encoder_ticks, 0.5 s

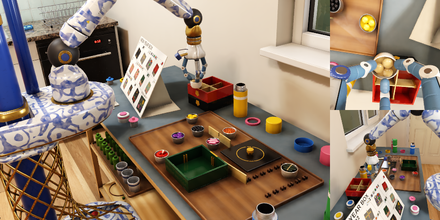R joints 8 41 0 89 -1 50 -76, 574 -71 174, 0 -1 -100, 36 93 -1, 36, tips 0 -25 146, 23 13 146, -22 13 147. Torso joints 556. Base. Camera -196 -1299 725, 40 81 -43, 87 -48 -8
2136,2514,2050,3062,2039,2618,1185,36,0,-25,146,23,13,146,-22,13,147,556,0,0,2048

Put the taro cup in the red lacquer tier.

2056,2643,2080,2847,2013,2703,1194,21,0,-15,142,9,6,140,-9,5,141,556,0,0,2048
